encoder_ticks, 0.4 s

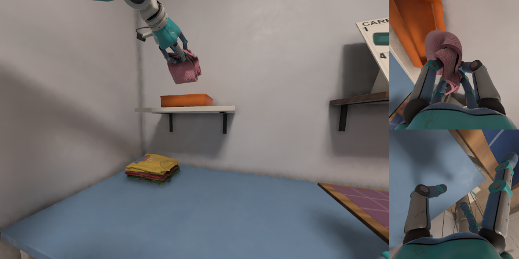R joints 58 64 -60 125 79 -89 -108, 371 -249 891, 1 1 -100, -100 2 -1, 41, tips 0 -27 123, 92 0 112, 0 27 123, -96 0 108. L joints 115 69 -85 100 60 -55 -68, 624 221 1308, 93 -10 -34, 32 68 66, 9, tips 0 11 122, 15 0 124, 0 -12 123, -13 0 123. Torso joints 437. Base. Head 17 6. Camera 166 27 1094, 95 29 -10, 30 -96 0
2709,2775,1362,3465,2947,1038,816,41,0,-27,123,92,0,112,0,27,123,-96,0,108,3362,2836,1085,3191,2731,1419,1271,9,0,11,122,15,0,124,0,-12,123,-13,0,123,437,0,0,2048,2243,2113

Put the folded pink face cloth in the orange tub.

2708,2778,1363,3473,2947,1038,821,41,0,-27,123,96,0,108,0,27,123,-96,0,108,3365,2840,1087,3199,2732,1414,1274,0,0,-12,106,-20,0,97,0,20,97,21,0,97,437,51,0,2048,2243,2114
